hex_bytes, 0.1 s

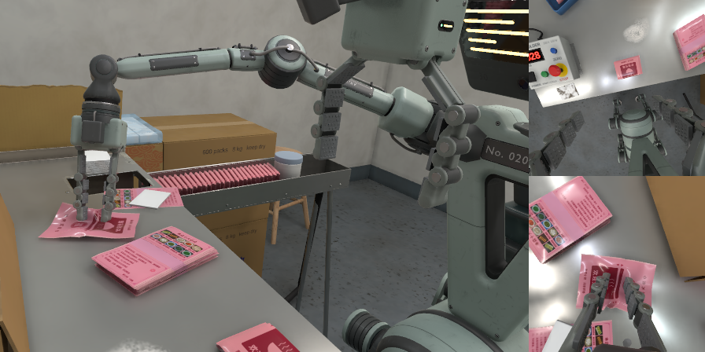R -271 336 681, 2 94 -34, -100 0 -6, 28. L 110 126 366, 0 100 0, -57 0 83, 116. Camera 1121, 3 34 94, 100 -9 0

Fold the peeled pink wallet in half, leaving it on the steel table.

8198037CC800800800C3B800800800800800800000
